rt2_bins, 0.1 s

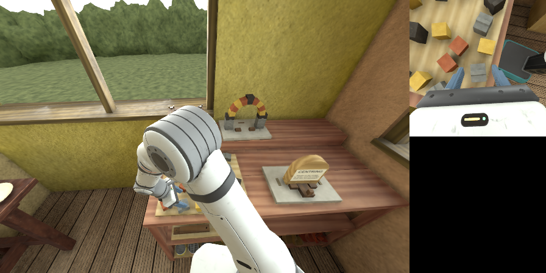R 329 313 104, 25 -43 -86, -86 -50 0, 65. Base. Head 8 39. Camera 8 162 753, 77 10 -63, 13 -99 0

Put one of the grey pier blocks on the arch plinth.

0 128 129 125 127 128 128 104 128 128 128 128 128
